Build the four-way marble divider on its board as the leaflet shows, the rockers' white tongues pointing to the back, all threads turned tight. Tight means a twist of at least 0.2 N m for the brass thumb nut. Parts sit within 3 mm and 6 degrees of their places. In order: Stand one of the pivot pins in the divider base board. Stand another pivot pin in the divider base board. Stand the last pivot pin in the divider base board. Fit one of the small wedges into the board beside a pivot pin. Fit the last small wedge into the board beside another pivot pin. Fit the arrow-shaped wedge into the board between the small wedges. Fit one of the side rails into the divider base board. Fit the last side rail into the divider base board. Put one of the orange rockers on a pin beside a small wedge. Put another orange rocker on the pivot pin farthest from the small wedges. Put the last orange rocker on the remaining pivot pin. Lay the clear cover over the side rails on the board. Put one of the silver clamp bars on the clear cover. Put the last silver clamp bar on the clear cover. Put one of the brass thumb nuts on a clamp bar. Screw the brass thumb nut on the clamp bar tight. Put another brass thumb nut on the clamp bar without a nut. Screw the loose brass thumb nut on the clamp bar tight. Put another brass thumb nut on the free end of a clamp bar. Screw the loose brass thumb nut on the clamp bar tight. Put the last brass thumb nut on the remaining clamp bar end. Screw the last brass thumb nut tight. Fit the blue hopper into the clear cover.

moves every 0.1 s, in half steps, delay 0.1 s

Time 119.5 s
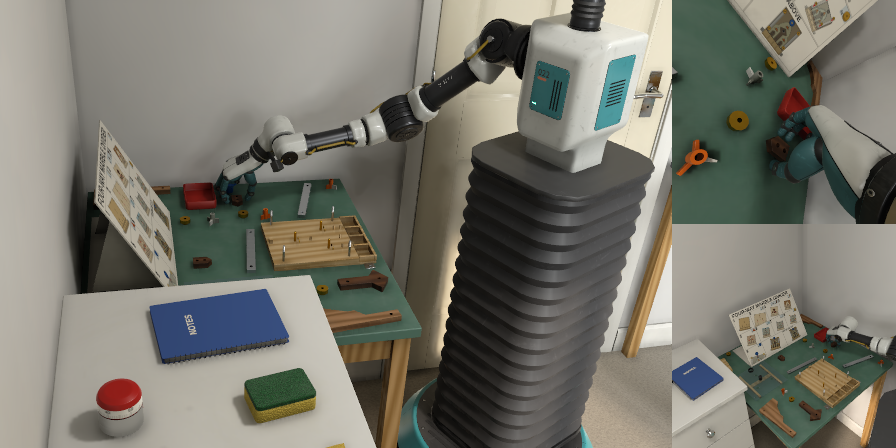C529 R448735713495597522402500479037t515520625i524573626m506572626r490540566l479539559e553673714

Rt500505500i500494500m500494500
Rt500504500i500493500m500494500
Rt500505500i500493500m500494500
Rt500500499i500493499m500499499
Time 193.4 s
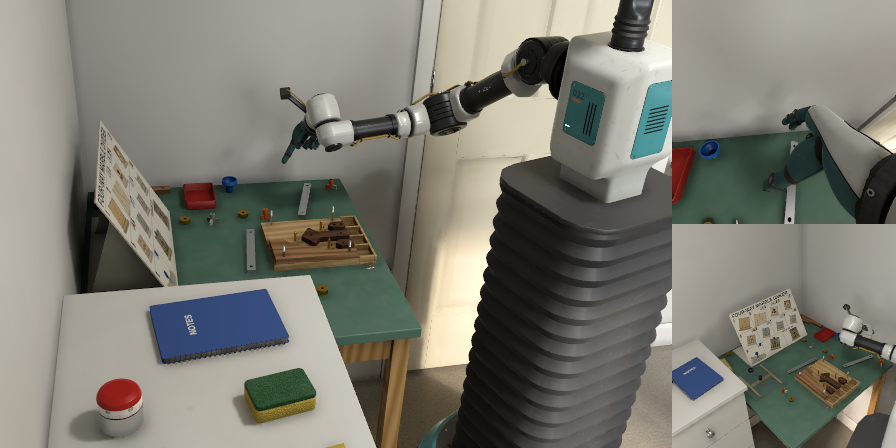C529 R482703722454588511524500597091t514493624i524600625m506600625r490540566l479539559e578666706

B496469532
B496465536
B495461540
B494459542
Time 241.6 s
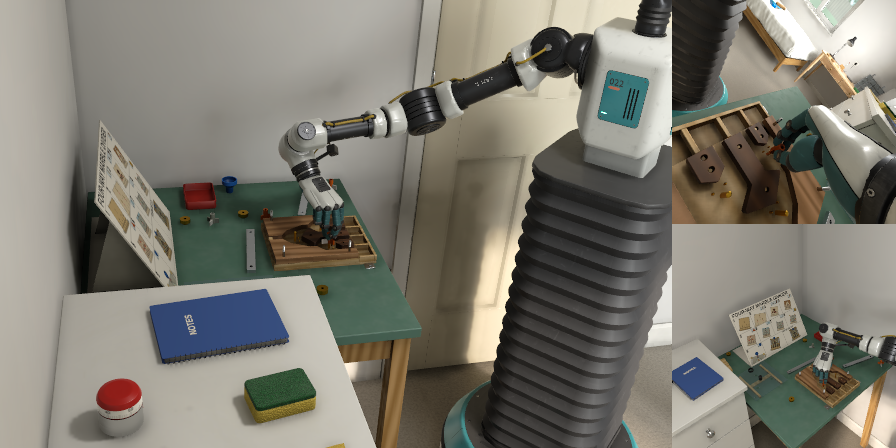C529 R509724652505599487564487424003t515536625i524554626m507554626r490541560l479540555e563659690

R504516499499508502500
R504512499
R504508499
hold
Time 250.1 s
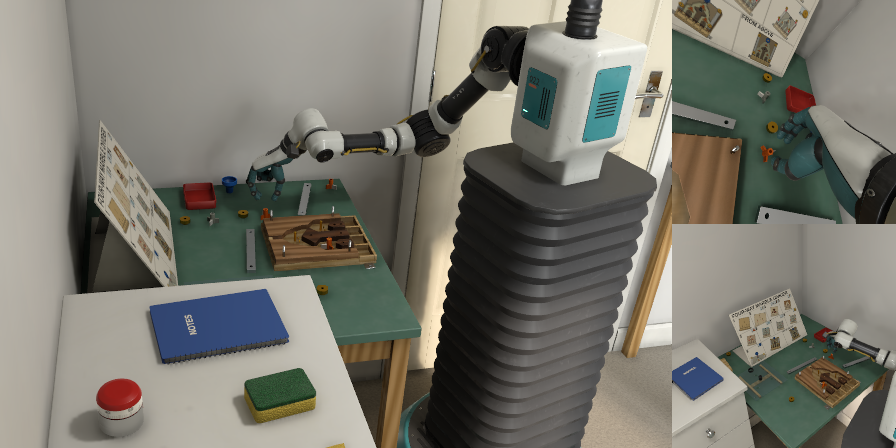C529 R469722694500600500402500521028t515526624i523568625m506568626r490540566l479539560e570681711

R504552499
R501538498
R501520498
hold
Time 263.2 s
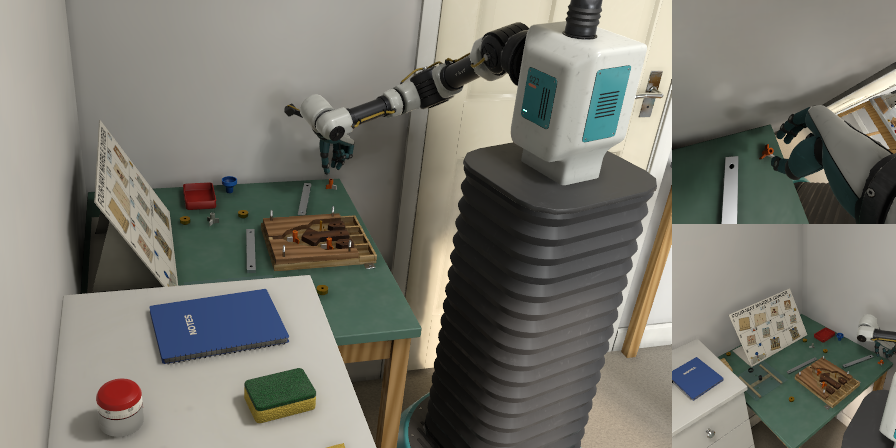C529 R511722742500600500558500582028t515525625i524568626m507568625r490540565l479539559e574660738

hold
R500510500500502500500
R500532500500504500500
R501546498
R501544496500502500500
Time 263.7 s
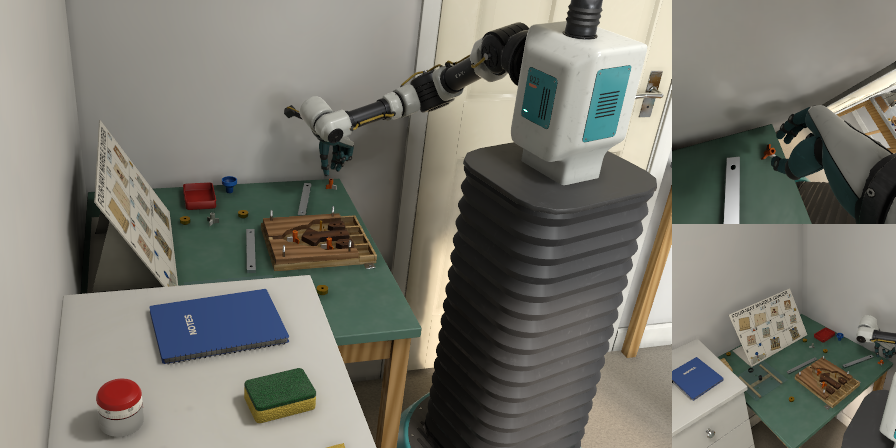C529 R511725742500600500559500581028t515525625i524568626m507568625r490540565l479539559e574663735

R503530499
R503514499
hold
hold
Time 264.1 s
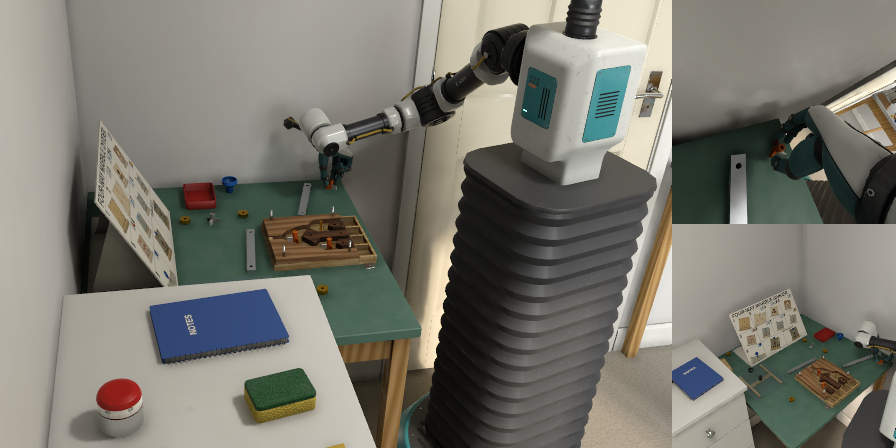C529 R511732742500600500559500580028t515525625i524568626m507568625r490540565l479539559e575669730

hold
Rt500507500i500494500m500495500
hold
Rt500507500i500494500m500495500
Rt500506500i500494500m500495500
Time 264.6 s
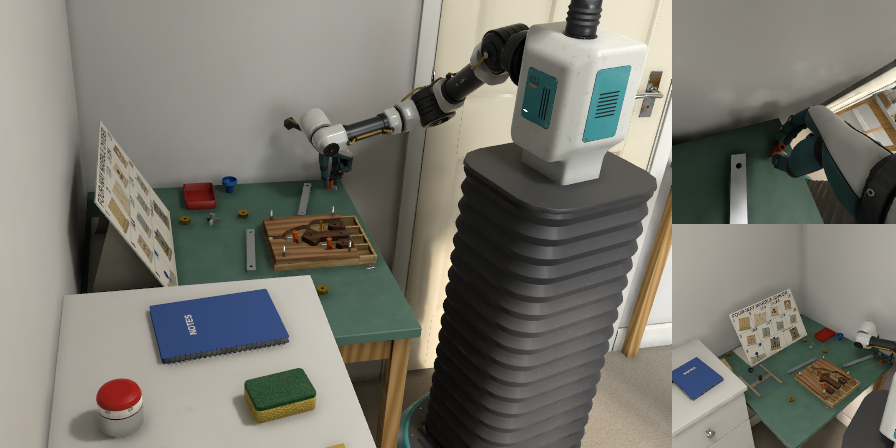C529 R511732742500600500559500580019t515530625i524564626m507565625r490540565l479539559e575669730

Rt500506500i500494500m500495500
Rt500506500i500494500m500494500
Rt500506500i500494500m500494500
Rt500503499i500496499m500499499
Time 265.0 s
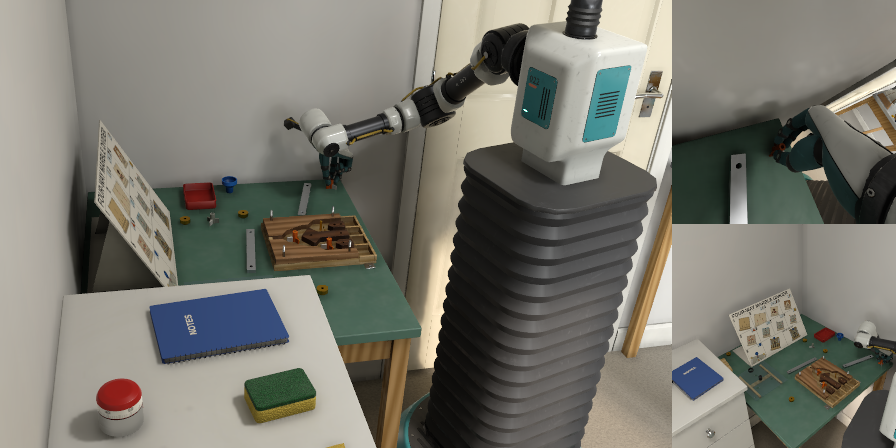C529 R511732742500600500559500580007t515536625i524557626m507559626r490540565l479539559e575669730

Rt501507497i499497498m499498498r500500499l500500499
Ri499499499r500501498l500500498
Rr500500497l501500497
Rt500505499m500497499
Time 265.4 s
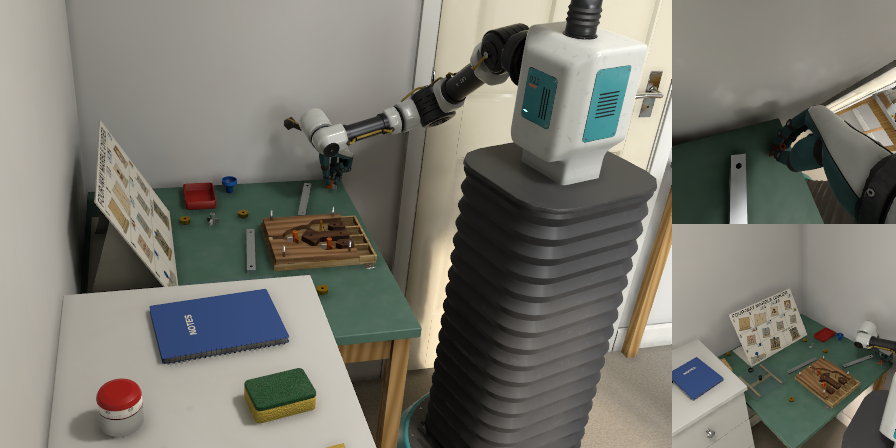C529 R511732742500600500559500580004t515538624i524556625m506558625r490540564l479539558e575669730

Ri499497499r499501498l500501498
hold
hold
R501462498
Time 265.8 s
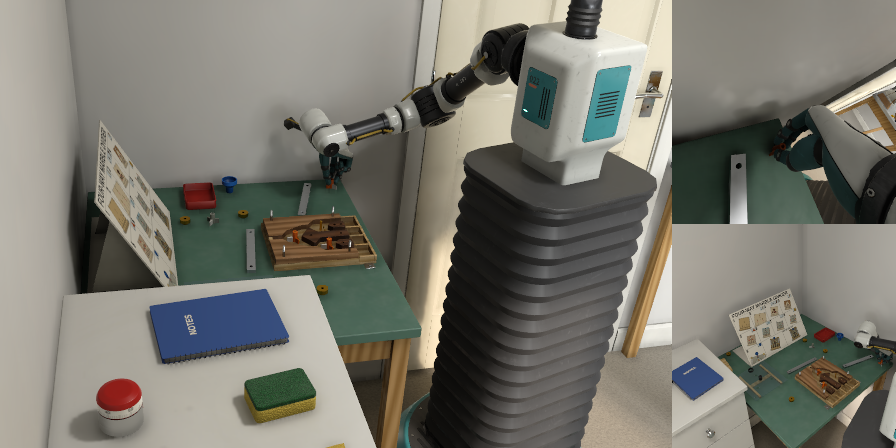C529 R511732742500600500559500580004t515538625i524556626m506558625r490541562l479540556e575669730

R499428497500496500500
R491406489500480500500
R483414475500460500500
R473438460500436500500
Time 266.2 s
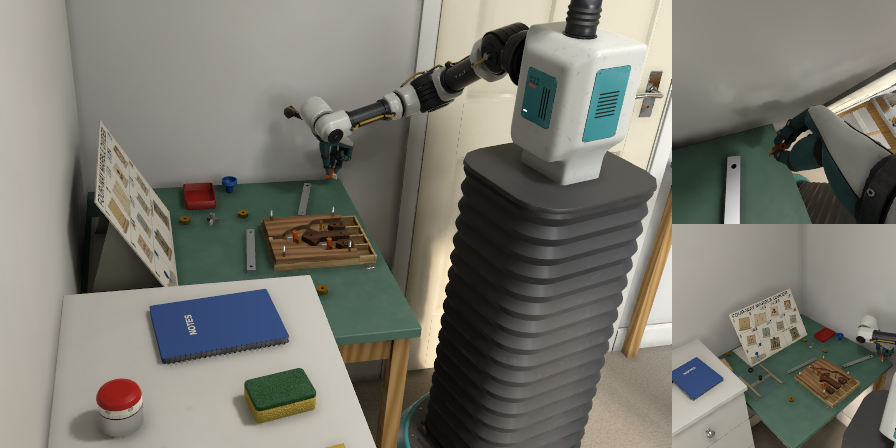C529 R510722741500600500556500583004t515538625i524556626m506558625r490541561l478540556e574660738

R465468451500420500500
R463488446501412498500
R460494447500412500500
R459498447500412500500
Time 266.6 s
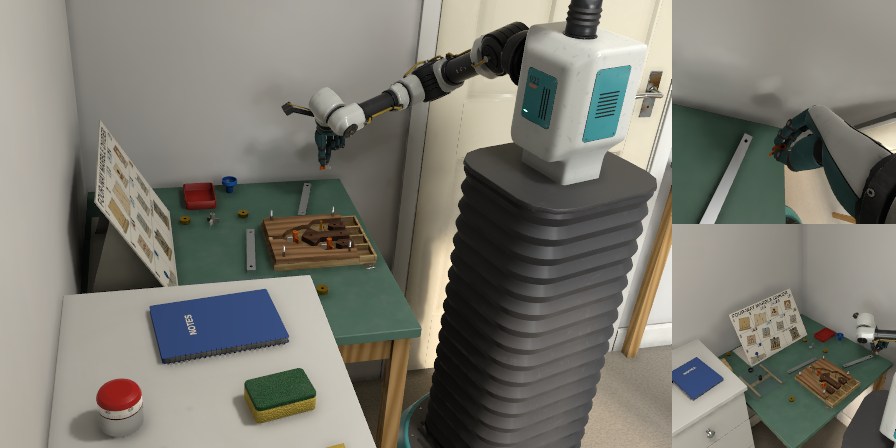C529 R504714733500600500509500600004t515538625i524556626m506558625r490541561l478540556e575657740

R460498447500412500500
R459498445499412502500
R459498445499412502500
R459498445499412502500
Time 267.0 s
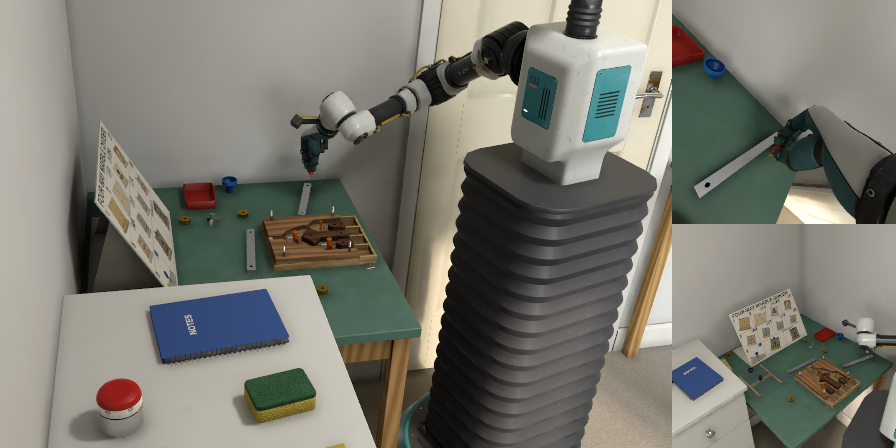C529 R496714723501600500450500587004t515538625i524556626m506558625r490541561l478540556e579658741

R459498447499410502500
R459498447497412501500
R459498445498412499500
R461498445500416500500
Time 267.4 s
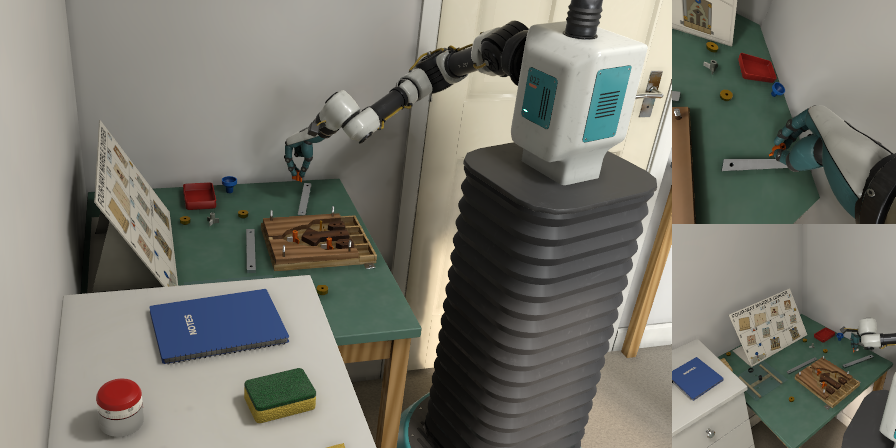C529 R488714712500600501409500542004t515538625i524556626m506558625r490541561l478540556e577650745

R462498448499418502500t499505498r500500499l501500499
R473498447497422501500
R484496444497422501500
R503496444497422501500
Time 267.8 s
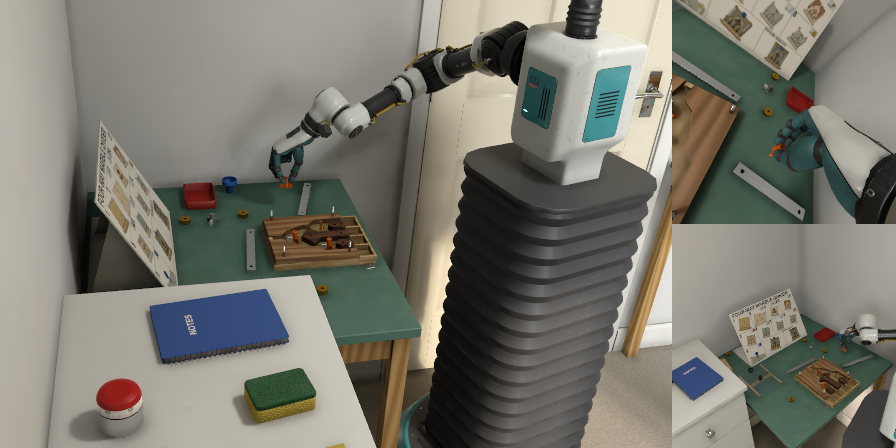C529 R481714702501600501401501487004t514538625i524556626m506558625r490541561l479540555e575651744

R523496449497418501500
R537496451500416500500
R544496455500416500500
R548496455498416499500
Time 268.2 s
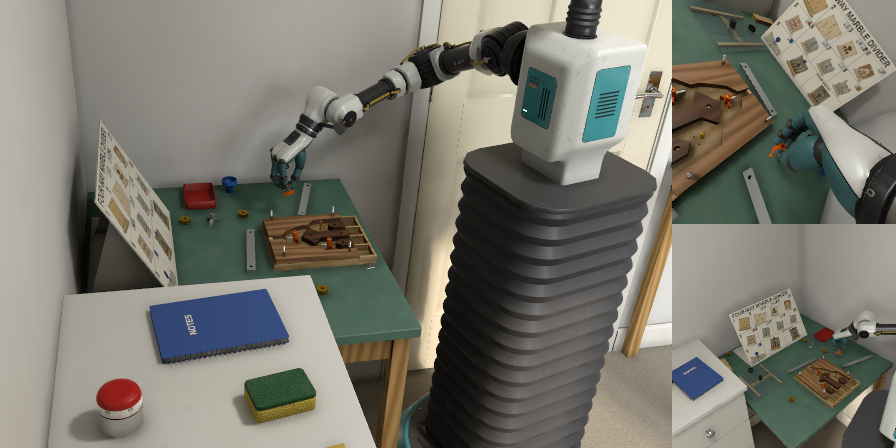C529 R484714692500600501423500436004t514538624i524556626m506558625r490541561l479540555e571647744

R552496458498414499500
R553498454499412497500
R553498454499412497500
R550498455499414497500
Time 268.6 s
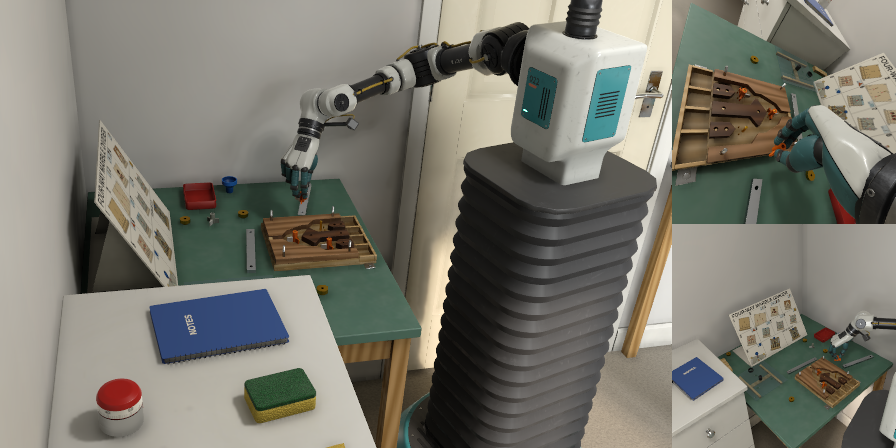C529 R493714684499600501471500404004t514538624i524556626m506558625r490541561l479540555e568649742

R547500460501420498500
R538508468501436498500
R526522477501460498500
R517526487501482498500
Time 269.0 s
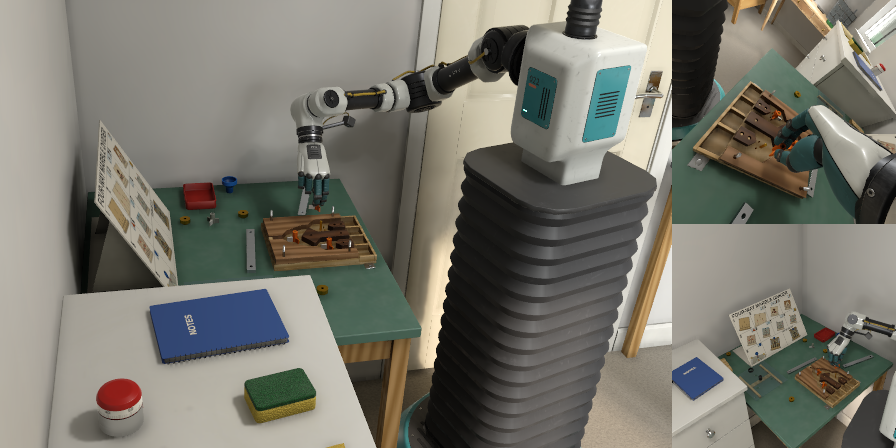C529 R502715676499600500524500403004t514538624i524556626m506558625r490541561l479540555e566663731

R508518494
hold
hold
hold
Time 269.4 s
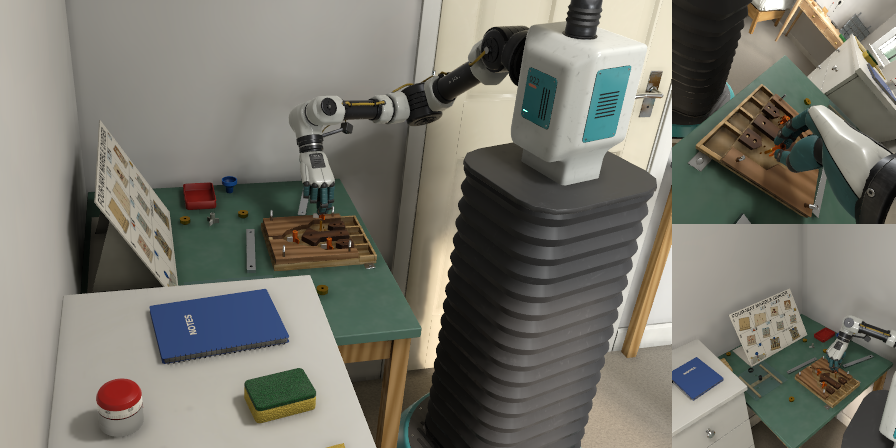C529 R504719674500600500532500405004t514538624i524556626m506558625r490541561l479540555e566668726

R503498499495498496500
R502500501489496494500
R501502503487496494500
R501504503487496496500
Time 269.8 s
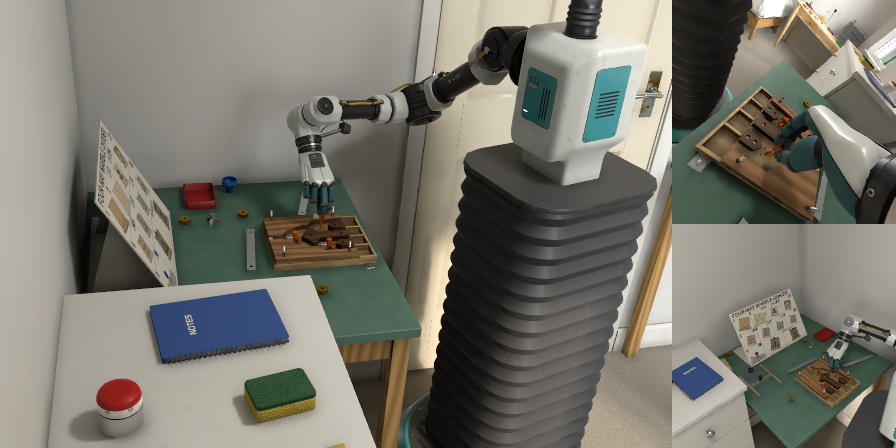C529 R504719674502600495534495406004t514538624i524556626m506558625r490541561l479540555e566667726

hold
R503498499
hold
hold
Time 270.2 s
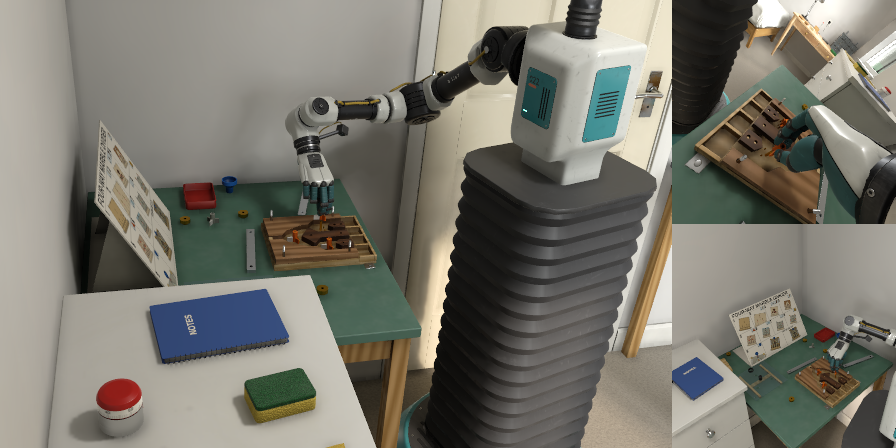C529 R504720674504599490535490407004t514538624i524556626m506558625r490541561l479540555e565667726

hold
R501500498504504501500
R501502498506508500500
R503506499
R503508499502504501500
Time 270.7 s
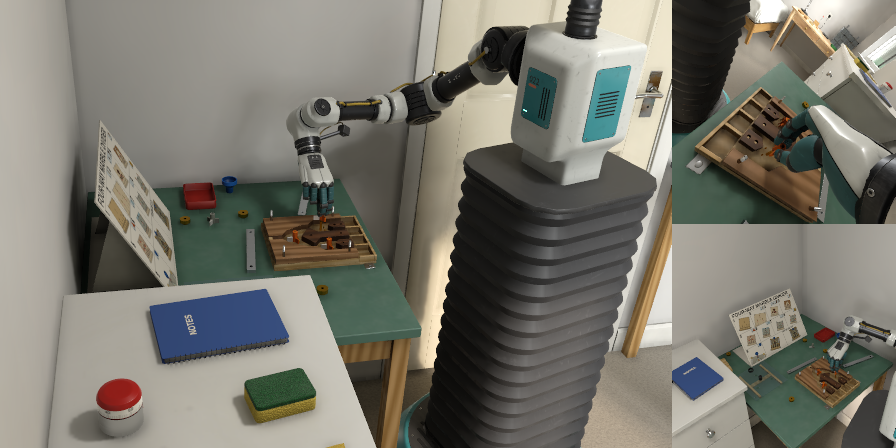C529 R504720674504600493532492405004t514538624i524556626m506558625r490541561l479540555e566667726

hold
R501500496
hold
R503498499
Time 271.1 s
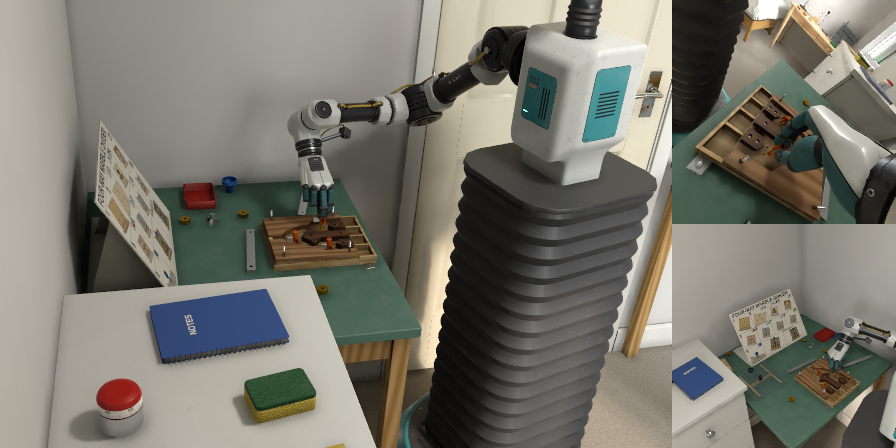C529 R504722674503600493531492405004t514538624i524556626m506558625r490541561l479540555e566668726

R502498501
R499498502
R498498499
R499498496
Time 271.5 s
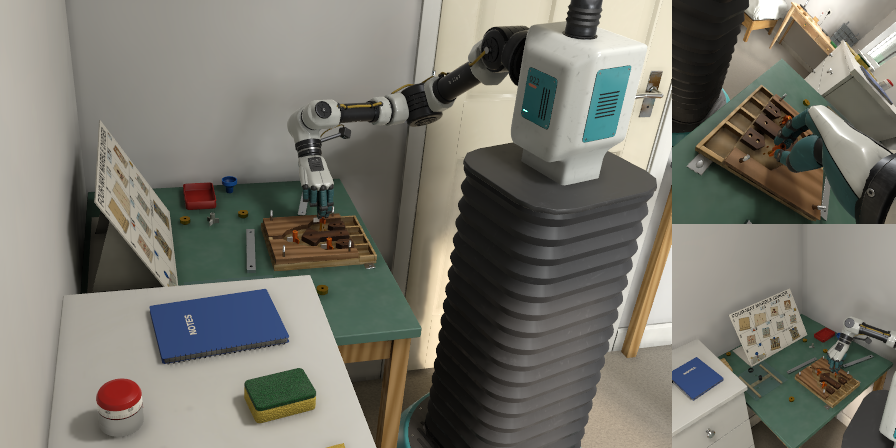C529 R504722675503600493531492405004t514538624i524556626m506558625r490541561l479540555e566668726

hold
R503500497
R504502499
R504506499
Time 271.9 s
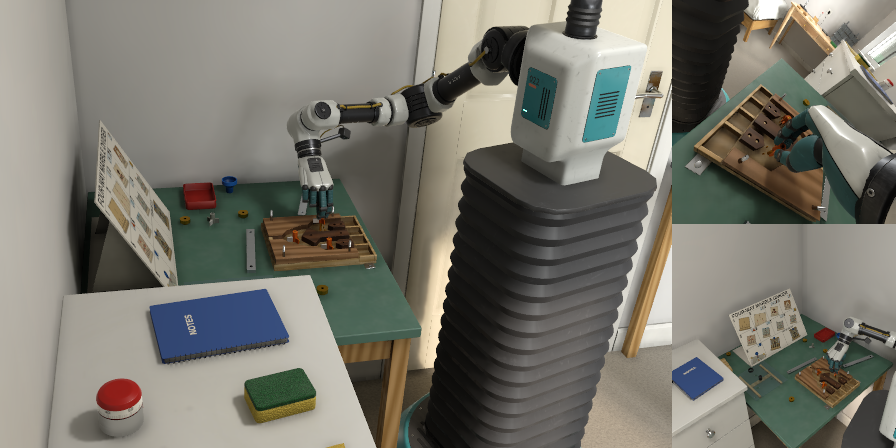C529 R504722674503600493531492405004t514538624i524556626m506558625r490541561l479540555e566668725

R502504501
hold
hold
R501496498
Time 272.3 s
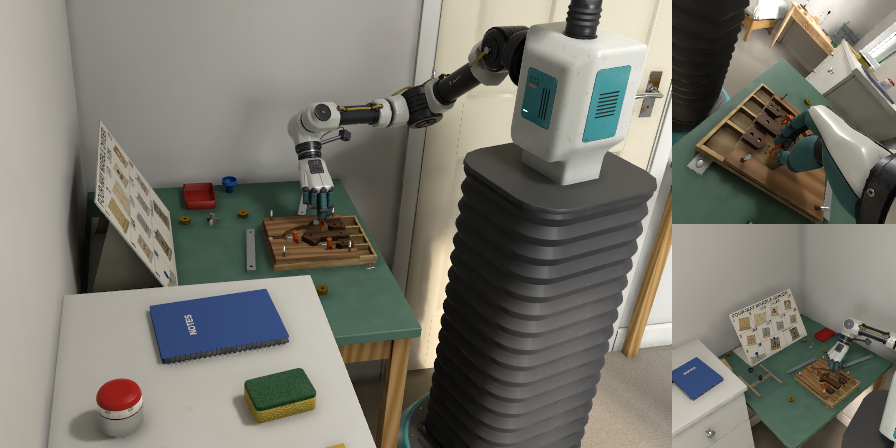C529 R504724674503600493531492405004t514538624i524556626m506558625r490541561l479540555e567669725

hold
R501502498500498500500
R501510498499498497500
R501516498497498497500t501504499i499497499
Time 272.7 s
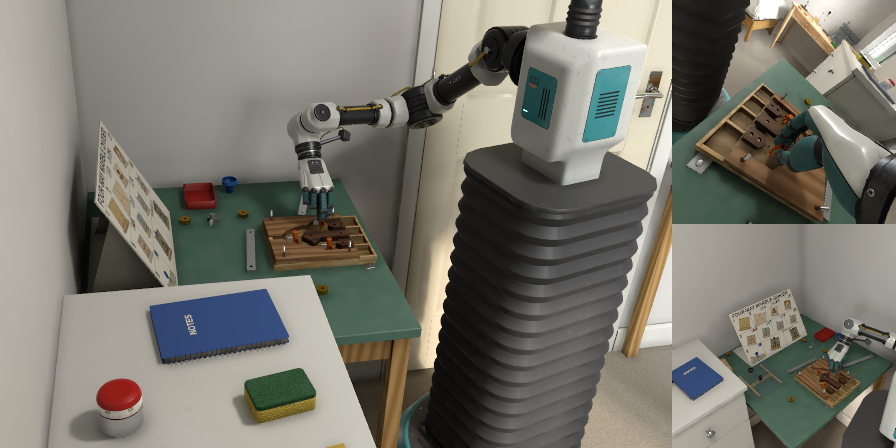C529 R504724674503600493531492405004t514538624i524556626m506558625r490541561l479540555e566669725

R501516498
R501514498
R501508498
hold
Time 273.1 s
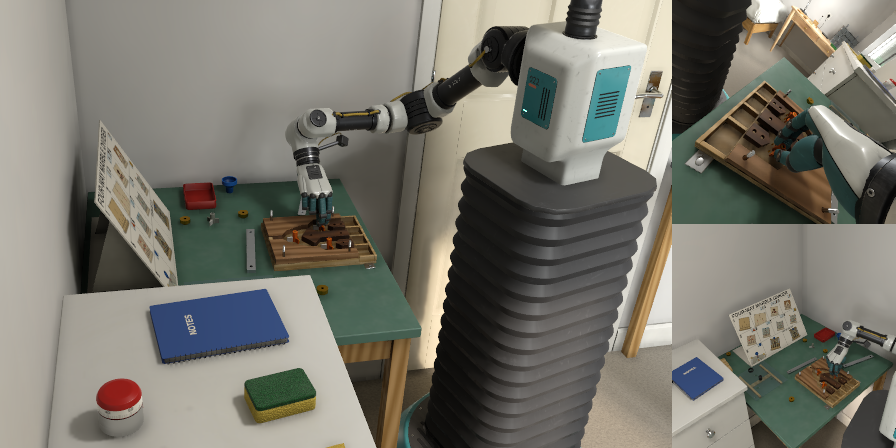C529 R504728674505600491532490406005t515537625i523556626m506558625r490541561l479540555e566671722

R503498499
R503498499
hold
hold
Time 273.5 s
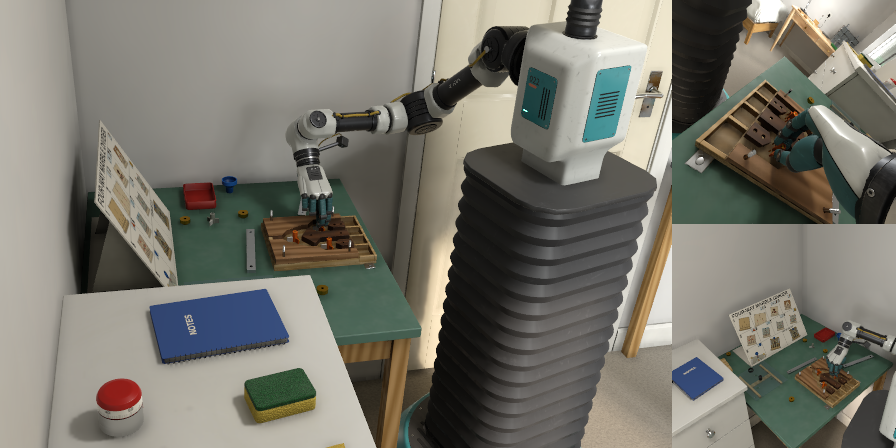C529 R504728674505600492532491406005t515537625i523556626m506558625r490541561l479540555e566672722

Rt500502499i500499499m500499499
Rt500499500i500499500m500499500
Rt500498500i500502500m500502500
Rt500496500i500504500m500505500
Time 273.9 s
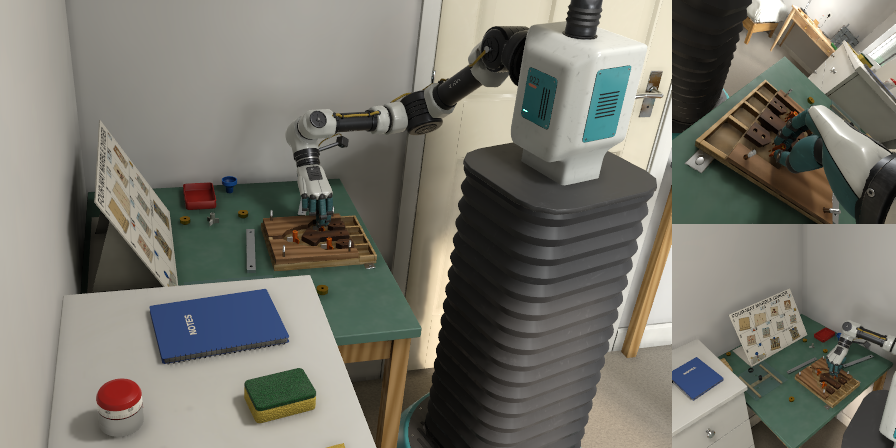C529 R504728674505600492532491406006t515536625i524556626m506558625r490541561l479540555e566672722

Rt500494500i500508500m500507500r500500501l500500501
Ri500506500m500504500r500499503l500500502
Rm500501500
Rt500499500m500499500r500499503l500500502
